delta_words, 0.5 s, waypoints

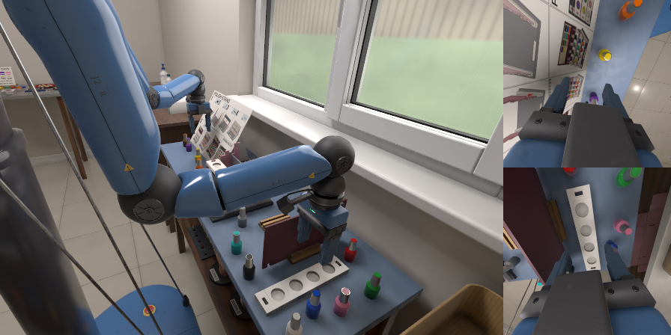R 155 418 426, 0 100 0, 49 0 -87, 64. L -220 402 1129, 7 99 -12, -88 0 -47, 64. Base. Camera 535, 2 46 89, 100 -3 0

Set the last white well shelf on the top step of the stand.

R right 1 down 98 tipaway 0 L right 0 B500500500
